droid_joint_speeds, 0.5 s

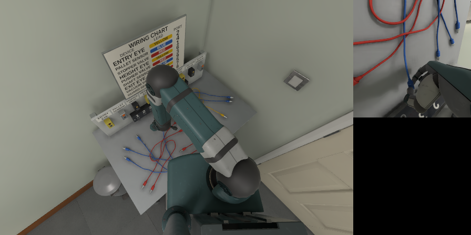R joints -39 66 114 -35 -106, 467 286 47, 83 -7 -55, -36 69 -62, 3, tips 18 33 106, 19 58 108, 7 45 63. Torso joints 859. Camera 5 172 941, 47 -1 -88, -2 -100 0

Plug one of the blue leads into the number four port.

[0.19, -0.01, -0.29, 0.50, -0.45, 1.00, 0.000, 0.000, 0.000, 0.000, 0.000, -0.002, 0.000, 0.000, 0.000, 0.000]
